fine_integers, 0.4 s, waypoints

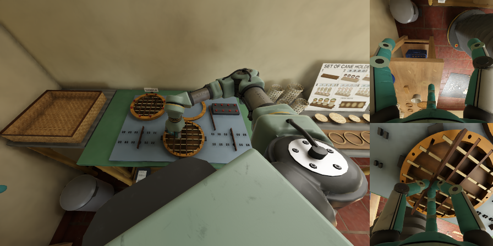R 432 -178 62, 8 2 -100, -52 -85 -6, 1, tips 0 -12 146, 5 3 145, -6 4 145. L 358 402 316, 0 0 -100, 0 -100 0, 142, tips 0 82 147, 71 -41 147, -71 -41 147. Base. Head -30 53. Camera 90 -36 645, 52 -31 -80, -51 -86 0
43172,-17759,6218,-29840,8467,-1100,109,0,-1229,14578,491,349,14520,-619,389,14483,35849,40218,31638,31400,2,-29,14210,0,8201,14657,7109,-4105,14653,-7108,-4106,14653,0,0,0,-5311,9188

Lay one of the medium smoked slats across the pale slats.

43118,-17843,5483,-29834,8601,-1223,0,0,-1,13925,-957,-597,13472,814,-476,13479,35847,40216,31641,31410,-1,-9,14210,0,8202,14656,7110,-4105,14652,-7109,-4106,14652,14,-3,5,-5304,9188
